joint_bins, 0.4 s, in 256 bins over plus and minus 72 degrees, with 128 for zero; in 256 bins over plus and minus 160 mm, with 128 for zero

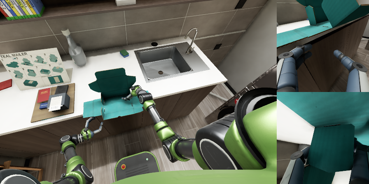R joints -8 2 85 17 -18 -143, 631 -54 943, 46 65 -60, -88 44 -19, 54, tips 0 -15 147, 12 56 147, -12 56 146. L joints 33 1 61 63 -103 -38, 475 210 865, 75 -64 -19, -67 -71 -22, 58, tips 0 38 145, 12 -36 147, -12 -37 147. Torso joints 749. Base. Camera 97 -18 1743, 53 -14 -83, -26 -97 0

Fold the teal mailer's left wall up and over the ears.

128 128 128 128 128 128 80 128 128 128 128 128 128 128 128 128 125 123 150 131 121 148 117 128 128 128 128 128 128 128 128 128 128 128 128 128
